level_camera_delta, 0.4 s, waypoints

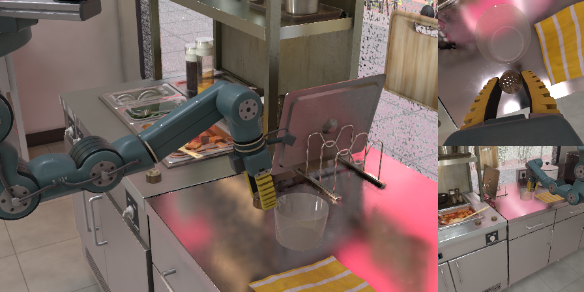R 88 632 1084, 22 97 9, 35 0 -94, 39. Base. Camera 753, 0 42 91, 100 1 0

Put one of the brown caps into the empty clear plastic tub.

R589510526500501500491
